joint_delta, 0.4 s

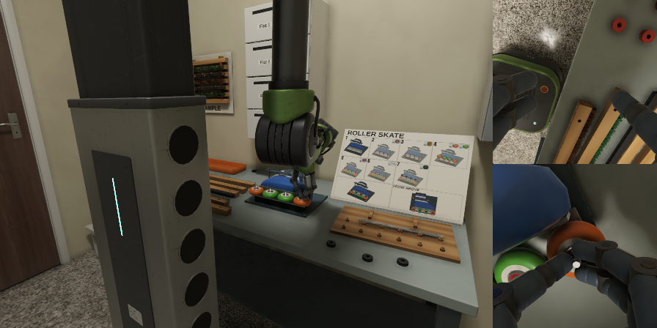R joints -8 -11 100 38 -70 113, 412 -106 75, 2 2 -100, -37 -93 -3, 0, tips 0 -10 143, 12 6 144, -12 6 144. L joints 75 -16 120 35 -84 121, 217 500 165, 0 0 -100, 97 23 0, 65, tips 0 42 146, 12 -40 147, -12 -41 146. Torso joints 710. Base. Camera -413 -450 426, 79 55 -26, 57 -82 -3

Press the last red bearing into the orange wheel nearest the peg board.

R492498519486485523500t500499495i500486475m500484475 L501500502500498501501t500500499i500500500m500500500 T499 B500500500
